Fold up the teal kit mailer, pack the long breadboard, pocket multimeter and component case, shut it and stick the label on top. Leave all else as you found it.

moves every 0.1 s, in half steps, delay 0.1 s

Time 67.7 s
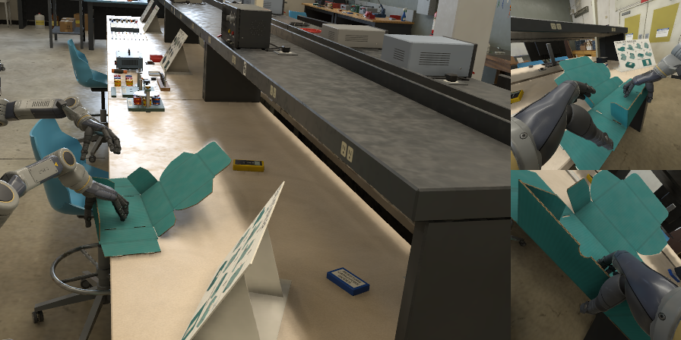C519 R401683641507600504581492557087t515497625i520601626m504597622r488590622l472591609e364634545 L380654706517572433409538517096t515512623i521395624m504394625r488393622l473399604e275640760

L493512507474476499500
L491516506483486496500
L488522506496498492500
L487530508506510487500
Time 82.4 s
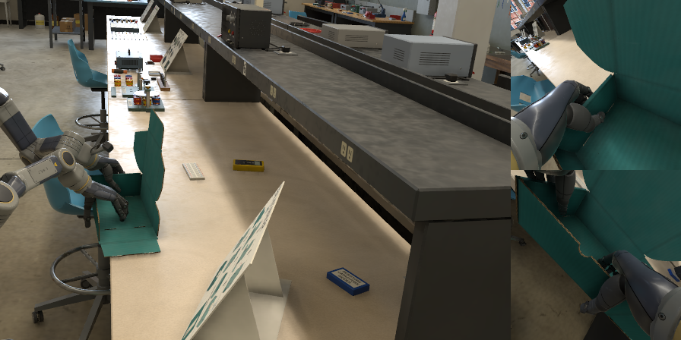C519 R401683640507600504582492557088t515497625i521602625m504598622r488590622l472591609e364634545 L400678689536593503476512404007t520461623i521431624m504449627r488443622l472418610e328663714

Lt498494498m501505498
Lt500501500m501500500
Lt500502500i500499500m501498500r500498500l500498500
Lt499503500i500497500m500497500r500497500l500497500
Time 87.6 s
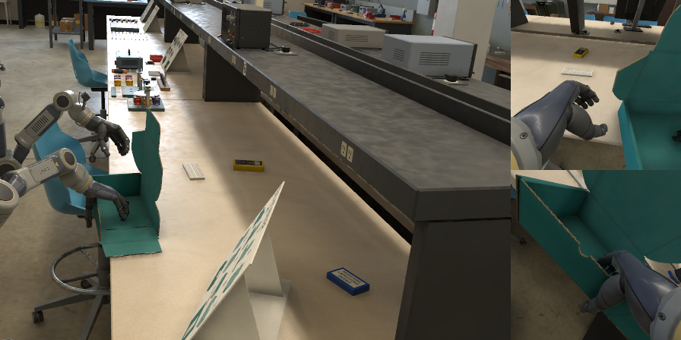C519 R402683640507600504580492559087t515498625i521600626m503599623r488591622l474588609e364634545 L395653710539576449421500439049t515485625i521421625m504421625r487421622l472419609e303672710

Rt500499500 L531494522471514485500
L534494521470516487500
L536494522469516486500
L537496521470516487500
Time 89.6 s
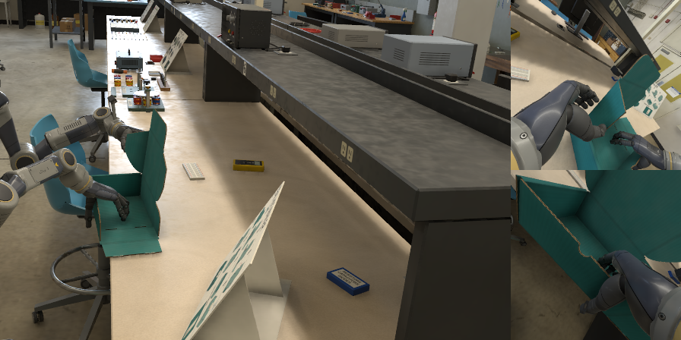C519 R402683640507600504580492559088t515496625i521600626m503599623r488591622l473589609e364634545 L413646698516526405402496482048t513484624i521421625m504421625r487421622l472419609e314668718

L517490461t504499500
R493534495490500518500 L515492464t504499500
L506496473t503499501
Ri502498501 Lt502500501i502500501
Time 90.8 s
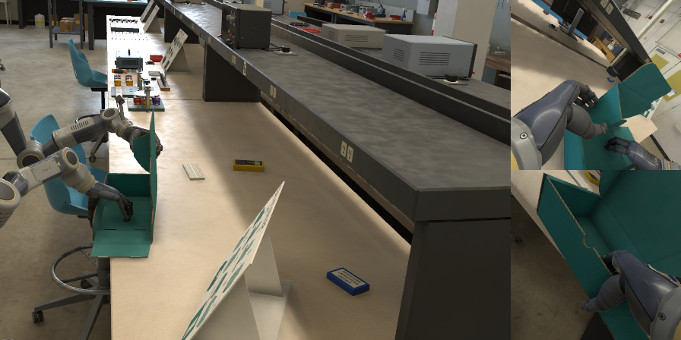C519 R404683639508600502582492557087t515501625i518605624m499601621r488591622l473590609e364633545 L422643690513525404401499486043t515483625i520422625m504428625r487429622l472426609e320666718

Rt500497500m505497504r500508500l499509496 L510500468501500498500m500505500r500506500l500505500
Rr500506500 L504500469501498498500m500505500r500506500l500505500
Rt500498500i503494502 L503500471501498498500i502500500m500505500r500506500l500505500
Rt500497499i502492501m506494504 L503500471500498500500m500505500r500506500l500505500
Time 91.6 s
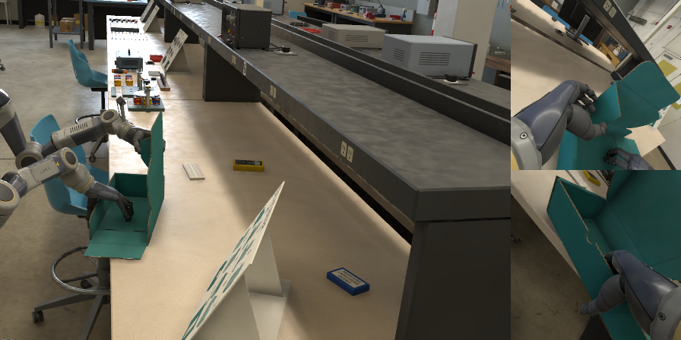C519 R404683639508600502583492556095t515495624i520604624m497605622r487597622l473595607e364634545 L426643686522526406403499477039t515482624i519416625m504440625r487444622l472439609e320666716

Ri502487502m511485505 L504498481i502501501m500505500l501505500
Ri502488502m511484505 L502498482501504498500i502502501m500505500l500505500
Ri501488503m512483505 Li502502501m500505500l500505500
Rm511481504 Lt500495500i503502501m501500500r500493500l499498500
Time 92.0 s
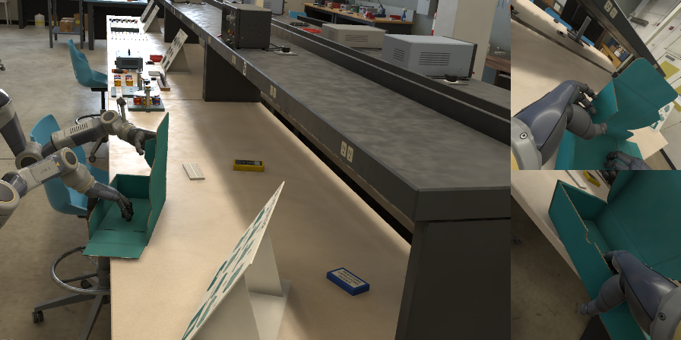C519 R404683639508600502583492556092t515495624i522598624m499605624r487598622l473596607e364634545 L427643686524526407403500475040t515483625i518411625m504446625r487449622l472445609e320666716

Rm512480504 Lt502479496i503512500m501503498r500486500l500487500
Ri500491502m511479503 Lt503465489i502521499m501506496l500487500
Rm510478503 Lt505459483i502529497m500510495r500493500l501492500
Ri499493501m509478502 Lt503472487m500509496r500500499l501500500
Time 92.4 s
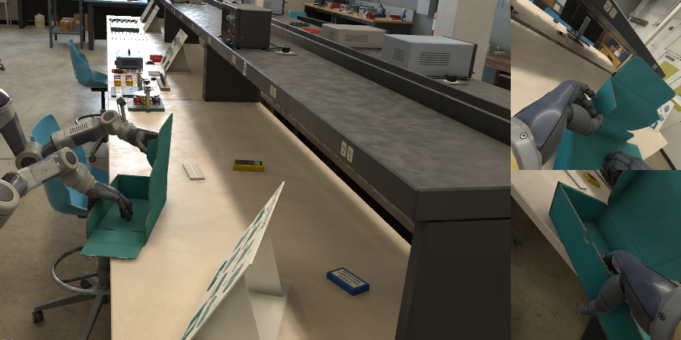C519 R404682639508600503582492556090t515495624i523596626m504603625r488599622l473596607e364634545 L427643685524526406403500475007t517458619i519421625m505451623r487436622l472434609e320666716

Ri499494501m507477502 Lt502485494i501516497m500508498r500506500l500506500
Lt500494499i500510497r500508500l500508500
Ri498495501m505476502 Lt500494499i500511497r500507500l500507500
Rm504476501 L500500500500500500500t500492497i500513497r500506500l500506500
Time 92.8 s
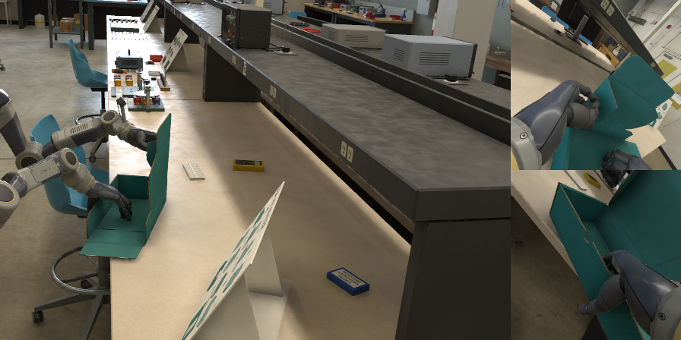C519 R404682639508600504582491557089t515495624i522596626m506602625r488599622l473596607e364634545 L427643684522526406403500477000t519440612i520435623m505460620r487442622l472440609e321666716

Ri499496500m504476501 Lt501491496i500514496r500505500l500505500
Ri499497500m504475501 Lt497521511i501498501m499489505r500503500
Rm503475501 Lt497518511i501501501r500503500l500503500
R481538499490496518500i500498501 L499500504500502500500t497532510i501499502m499477505r500485501l500487500
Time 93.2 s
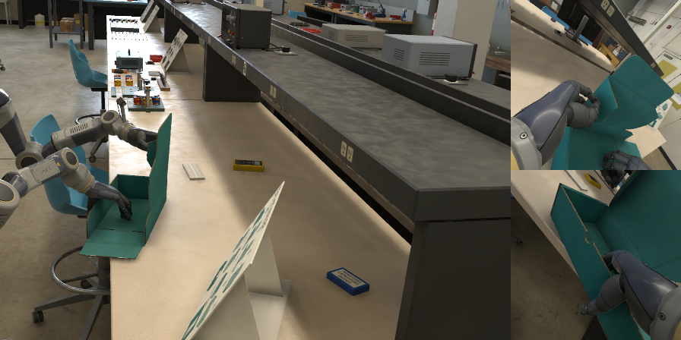C519 R404682640508600504582492557088t515495624i520596626m507600625r488599622l473596606e364634545 L427643684523526406403500477000t517446618i521435624m504455622r487447622l472446609e321666716

Ri500499500 L499500516500504500500t499529503i500490501m500475502r500482500l501480500
Rm502475501 L501502530502508501500t499530501i500479500m501475501r500471500l500476501
R483538500i501499500 L505504542504510501500t500526500i499471499m501478500r501479500l500477500
Ri501500500m501475501 L509502547507514500500i499474498m501483500l501485499
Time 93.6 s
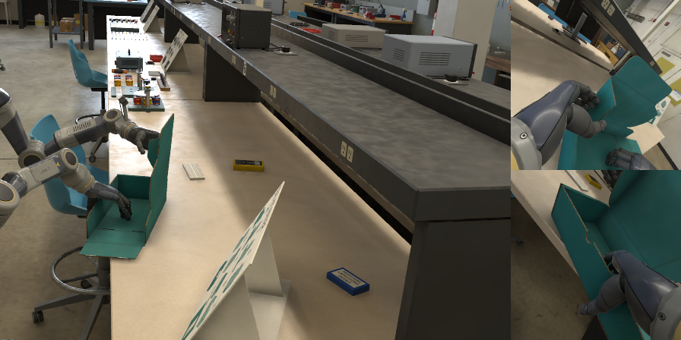C519 R404682640508600504581491558088t515495624i520596626m508600625r488599622l473596606e364634545 L427643688518527405402500481043t515482625i521421626m504427626r487424623l472424611e322665717

Rm501475501 L513504548509516501500i500491499m500488499r500491499
Ri501501500 L518508544513518502500i500504500l501495499
L522516542520520502500i501508501l500498500
Ri502502500m500474501 L523524533523522501500
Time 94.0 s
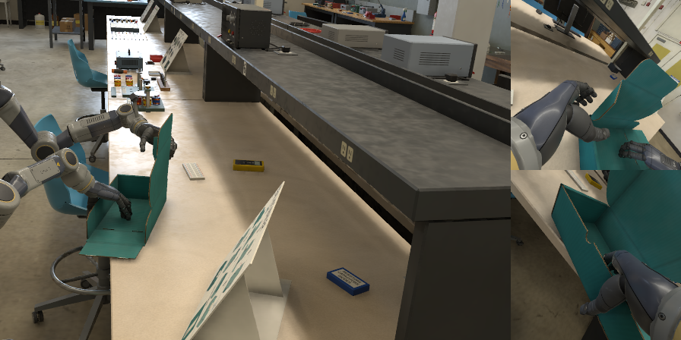C519 R404682640508600504581491558088t515495624i520596626m507600625r488599622l473596606e364634545 L430645698506535407400500494070t515494625i521408625m504412625r487412622l473411609e330658724

L522530520520522499500l500499500
Ri502502500 L519538508519520496500
Rm500474502 L515548503518518495500i500501500
Ri500501500 L514554500513518495500
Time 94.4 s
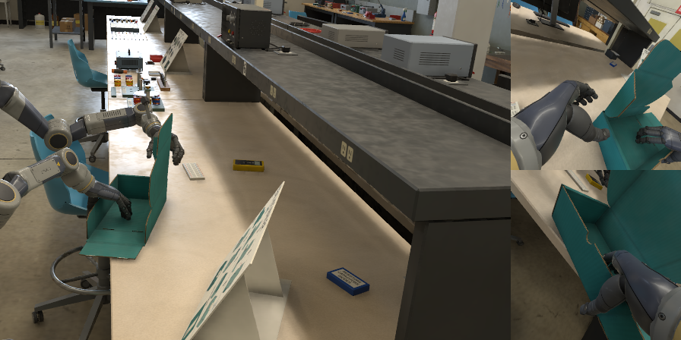C519 R404682640508600504581491558089t515495624i522598626m506599624r488599622l473596606e364634545 L434653702492549413401501510068t515495625i521411625m504412625r487411622l473410609e339648729

Rm500474502 L513554495511518495500
L512550489512518496500
L511544481512520496500
Ri499500500m501474502 L508536471509518497500
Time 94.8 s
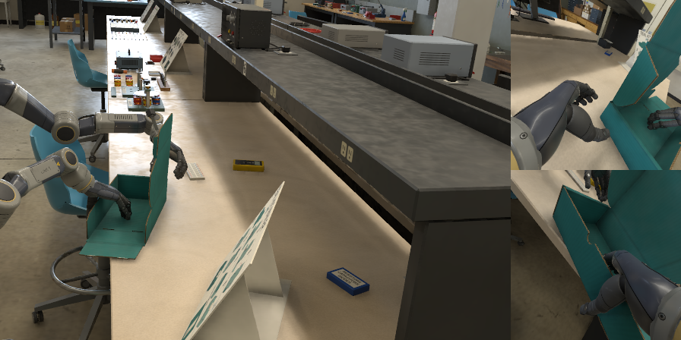C519 R403682640508600504581491558090t515495624i522599626m504599625r488599622l473597606e364634545 L436665701481557420403503525068t515495625i521412625m504412625r487411622l473409609e346641729

L505528465506512499500
L499520463503508499500
L496514461
L490510469
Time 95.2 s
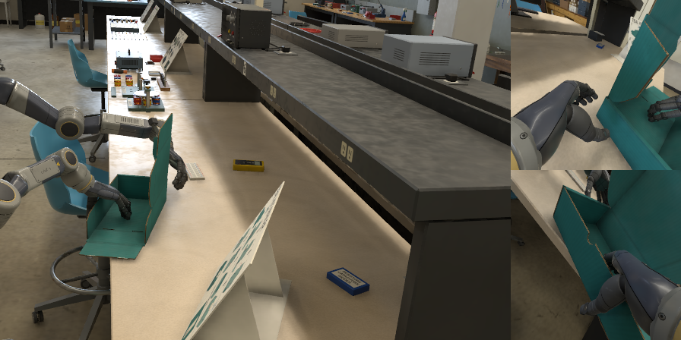C519 R403682640508600504581491558090t515495624i521599626m504600625r488599622l473597606e364634545 L437671694475560424406503534068t515495625i521412625m504412625r487411622l473409609e352635725

L483506479
L478502490
L475500497500498500500
L473500503500496500500e465534512
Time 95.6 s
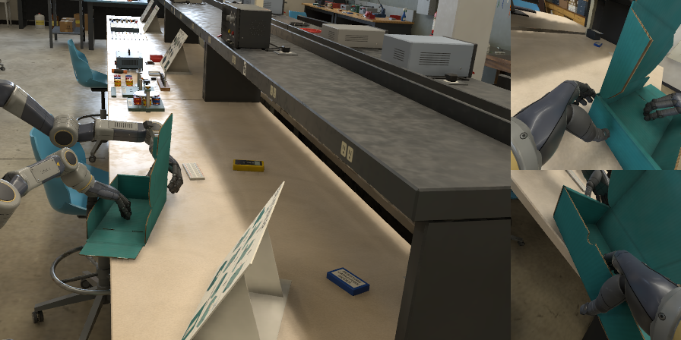C519 R403682640508600504581491558090t515495624i521599626m504600625r488599622l473597606e364633545 L433672689475560424406503533068t515495625i521412625m504412625r487411622l473409609e347643723

L472502505498492499500
L471502507497490501500
L470502508497490501500i500505501
L475502507498492499500i499506501m500503501
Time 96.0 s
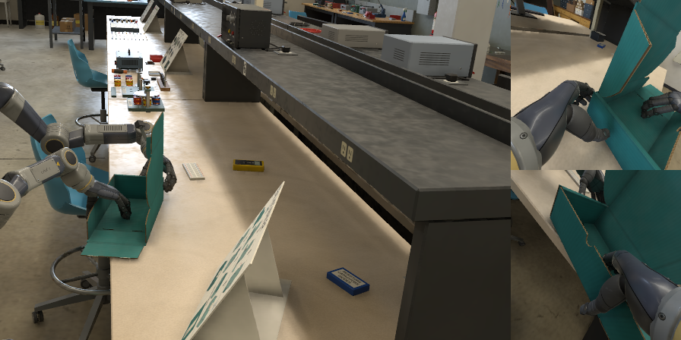C519 R403682641508600504580491559088t515495624i521599626m505596625r488599622l473597606e364634545 L428672691480559422404504527071t515495625i521408625m504410625r487411622l473409609e339651725

Rm500479502 L482500505498494499500i499508501
L491500503499496502500
Rm499482503 L496502502499498502500i500508501m500503500
Rt500500501m499483503 L500500507i500509501m500504500
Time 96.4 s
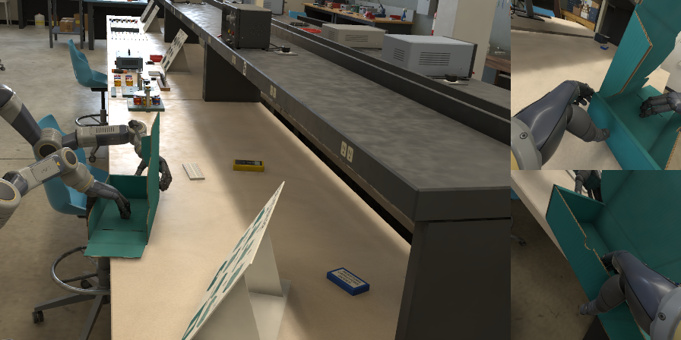C519 R403682641507600504580492559087t515495624i521599626m506594625r488599622l473597606e364633545 L425672691484559421403504522070t515495625i521408625m504410626r487411622l473409609e333656725

Rm498484503 L502498508i500510500m500504499
Rm498485503
Rt500501500m498486503 Li500510500
R500500500500500500500t500502500m498487503 L500500500
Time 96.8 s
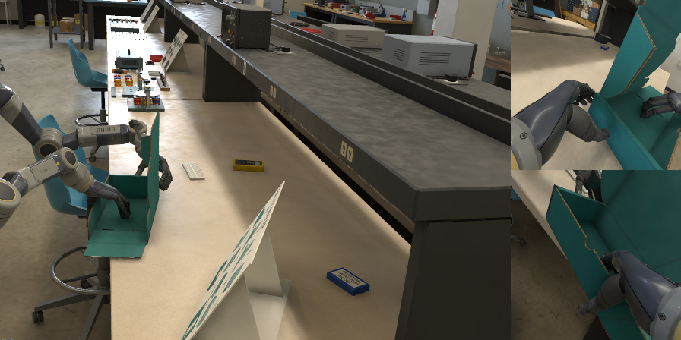C519 R402682641507600504580492559088t515494625i521599626m505594625r488599622l473597606e364633545 L425672692484559421403504523068t515495625i521411625m504412625r487411622l473409609e333655725

Rm498488504
Rt500500499m499497501 Lm500499500
Rm500510499 Li499501499m500498500
Rt500499500m501512498 Li499499499
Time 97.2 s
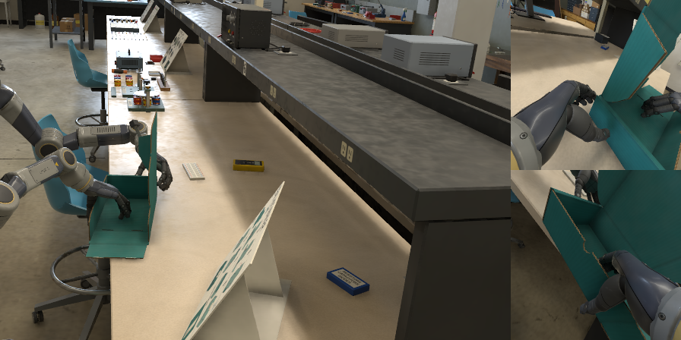C519 R403681641509599506580489560081t515496624i521599626m503584628r488599622l473597606e363634544 L425672692484559421403504522064t515495625i521418626m504414625r487411622l473409609e333656725

Rm501512499 Li500499500
Rm501511499 Li500498500
R498508499497502505500m500509499 L499498504i501496500
R492526494492504512500t500501500m500507499 L505492518i500496500
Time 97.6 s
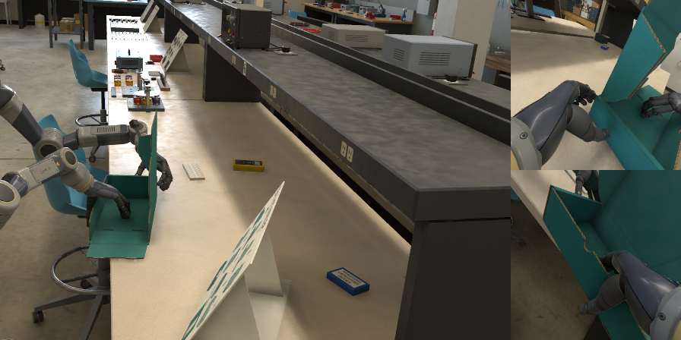C519 R403682641508600504580491559088t515495624i521599626m504597626r488599622l473597606e364634545 L425672692484559421403504523066t515495625i521416625m504412625r487411622l473409609e333656725

R488540489490506518500m500506499 L508486530498498499500
R490544490490504518500i500499500 L507484539494494501500i500498500
R494544491i500496501m500500503 L507482543491488503500
R497542493490502515500i500493501m500497504 L503480541486482503500
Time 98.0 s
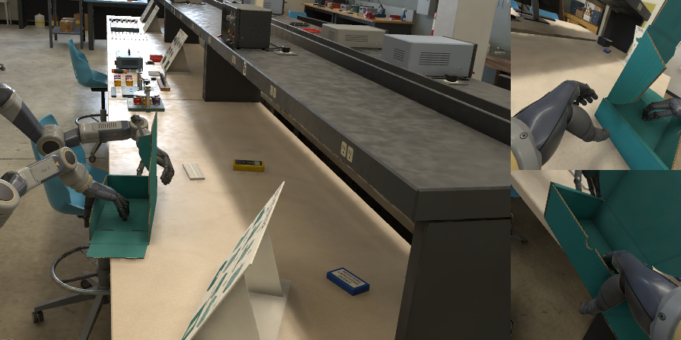C519 R401683640505600503581494558094t515495624i521604624m504605621r488599622l472598606e364634545 L426668699487556419402505519068t515495625i521412625m504412625r487411622l473409609e335653727

Ri501492502m500496505 L499478536483478503500
Ri501491502m500495506 L496470527479478505500
Ri500490502m499494506 L494462520477480506500
Ri500490502m499494506 L492454512475482505500
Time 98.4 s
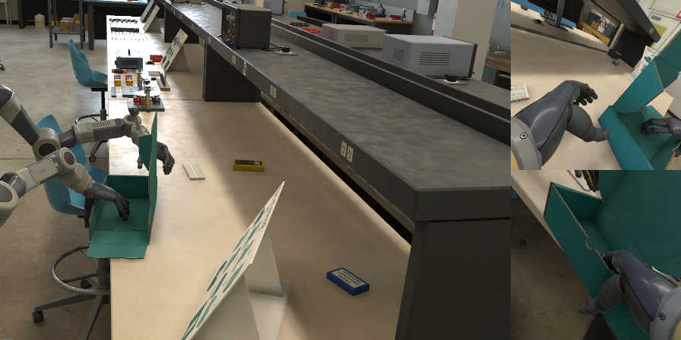C519 R401683640506600504582493557092t515496624i521602624m504603622r488599622l472598606e364634545 L425661705499544410400503503068t515495625i521412625m504412625r487411622l473409609e330656727

Ri500490502m499493506 L494448505475484505500
Rm499493506 L494448501478488504500
Ri500491502m500492506 L494456501483492503500
Rm500492506 L500476500491496503500
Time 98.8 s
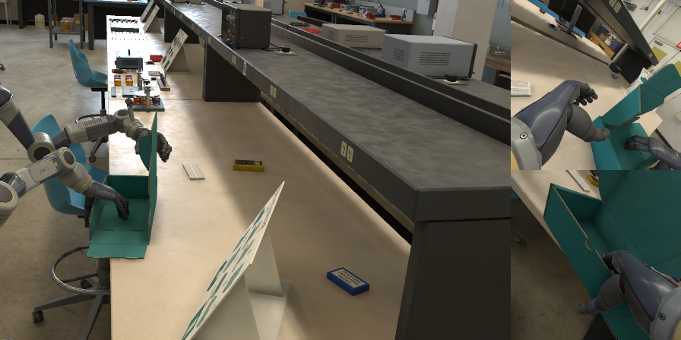C519 R401682640507600504581492558090t515496624i521598625m504602624r488599622l472598606e364635545 L423649706508528404400500491068t515495625i521412625m504412625r487411622l473409609e326660725

Rm500491506
Rm500490505
Ri500496501 L504504501500500500500
Ri500497500m500489504 L508504496t500496499i500505500m500505500r500505500l500505500
Ri500498500 L519504484500506500500l500505500
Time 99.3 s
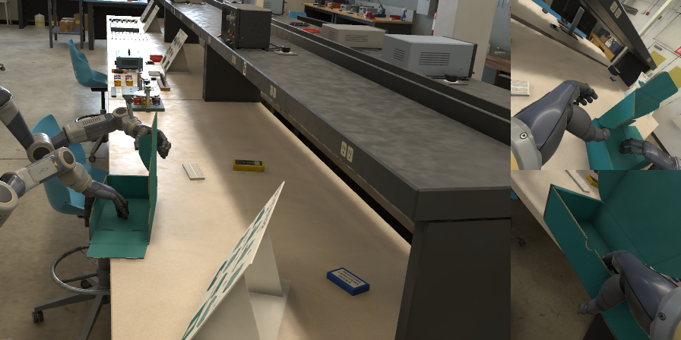C519 R401682640507600504581492558088t515495624i521595626m504602625r488599622l472598606e363635545 L423647706509526404400499490068t515495625i521412625m504412625r487411622l473409609e326660725

Ri500499500m500488504 L530506470500512500500t500496500l500503500
L537506460501514498500t500493500i500504500m500502500l499499499
Ri501500500m500487504 L533504455501516498500t499499500i500501500m500500501
Ri500501500 L516498455500516500500l499497498
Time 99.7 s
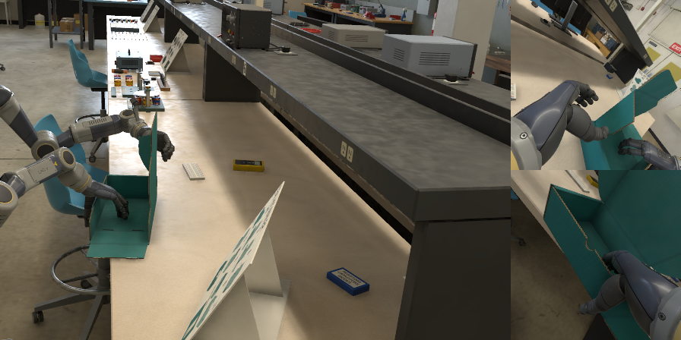C519 R401682640507600504581492558088t515495624i521595626m504602625r488599622l472598606e363635545 L428647701502526403400500498057t516489624i521417625m504417625r487416622l474417611e331657725

Ri500502500m500486504 L501492457500512500500l499497498
L498490457500506500500l499497498
Ri500503499m500485504 L501490460499504502500m500500499l499497498
L505494467t501500500l499497498
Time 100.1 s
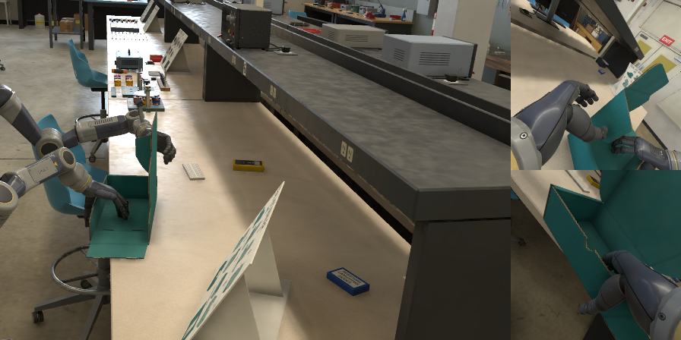C519 R401682641507600504581492558088t515495624i521596626m504601625r488599622l472598606e363635545 L429646691494526404400501507058t514490624i521418625m504417626r487416622l473418611e335655723

L507496476500500500500t502500501l499496498e498502499
Rm500484503 L506498485l499496498
Lt502499501l499496498
Rm500484503 Ll499497498
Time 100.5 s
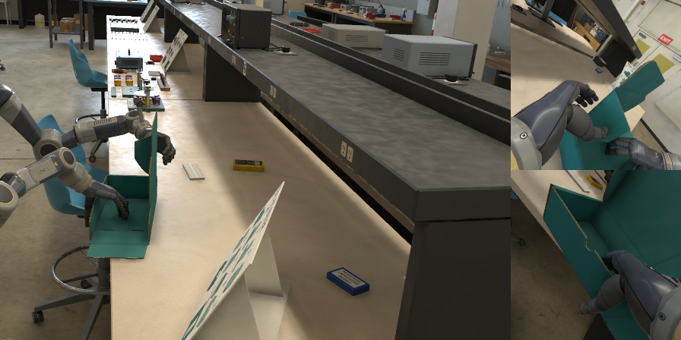C519 R401682641507600504581492558089t515495624i521598625m504601625r488599622l472598606e364635545 L429644686493526404400500508058t514490624i521418625m504417625r487416622l473418611e335656722

Rm500483504 Lt503499500l499497498
Lt502496500i500505500m500505500r500505500l499496498
Lt501496499l499496498
Rm500483504 L502500497500498500500t501496500i500505500r500505500l499496498
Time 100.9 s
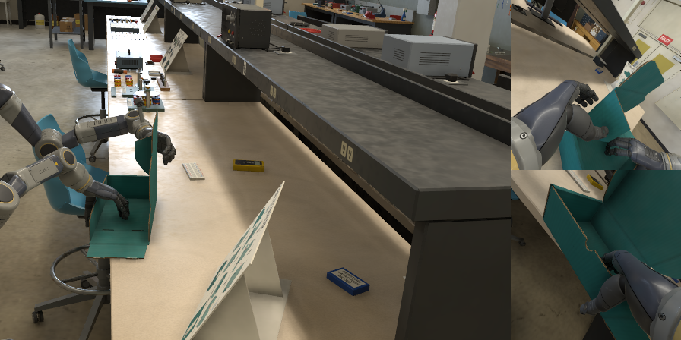C519 R402682641507600504581492558089t515495624i521598625m504600624r488599622l472598606e364635545 L429644686493526404400500508056t514489625i521418625m504418625r487417622l473418611e335656722

L502498494500496500500t500495500i500505500m500505500r500505500l499496498
Rm500482504 L500498493t501495500i500505500r500505500l499496498
L498498492500496500500i500505500m500504500r500505500l499496498
L500498490499494502500t502496500i500505500m500504500r500505500l499492498
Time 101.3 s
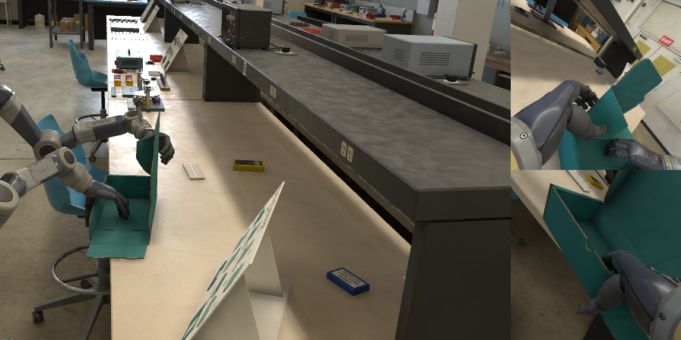C519 R402682641507600504581492558089t515495624i521598625m504600624r488599622l472598606e364635545 L429644685494526404400501506045t513485624i521425625m504424625r487424622l473418611e334656722

Rm500481504 L501496491t501496500i500504500m500504500r500505500
L502498489502496501500t501496500i500499500m500504500r500505500
L504498491502494501500t502501500m500504500r500505500
L505500489500492500500t502501500m500504500r500505500
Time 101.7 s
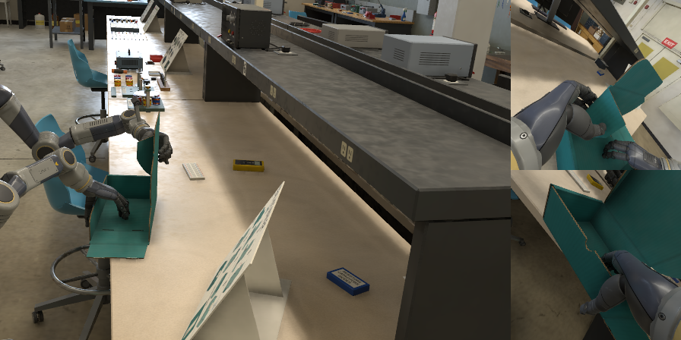C519 R402682641507600504581492558089t515495624i521598625m504600624r488599622l472598606e364635545 L429643684498526403400500502039t513482624i521428625m504429625r487430622l472410609e333658721

Rm500480504 L508500488500492500500t503492499i500505499m500501500r500501500
L509502487500492500500t503490499m500499500r500501500
L509502487500492500500r500501500
L510502490500492500500i500503500m500501500r500503499
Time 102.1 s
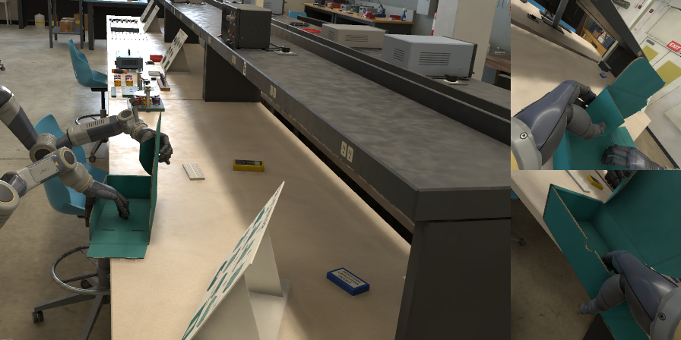C519 R402682641507600504581492558089t515495624i521598625m504600625r488599622l472598606e364634545 L430643682503526403400500497034t513479624i521430625m504431625r487432622l472410609e331659719

L511502491500492500500t501496500i500503500
Rm501479504 L510500492499494502500i500503500r500503499
L510502492499496502500t501496500i500503500m500502500r501500500
L509502494500496500500i500503500
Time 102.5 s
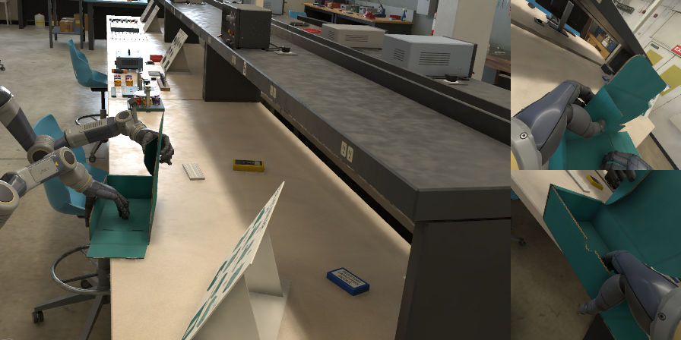C519 R402682641507600504581492558089t515495624i521598625m504600625r488599622l472598606e364634545 L432643681508526404400500492029t513476624i521433625m504431625r487435621l472410609e330660718

Rm500479504 L508502496t502496500i500503500m500502500r500499500
Lt502495500m500502500
Rm500478504 Lt502495499i500502500m500502500
Lt502494499i500503500m500503500
